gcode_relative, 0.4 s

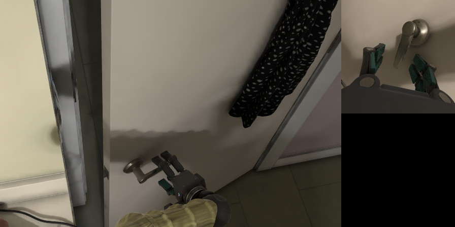R 481 -781 930, 63 -56 -54, 40 -36 84, 73. Camera 469 -205 2240, 3 -50 -87, -96 -24 11

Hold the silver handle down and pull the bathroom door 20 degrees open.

G91 G1 X-39.8 Y35.2 Z22.0 A0.0 B0.0 C0.0 S111.6
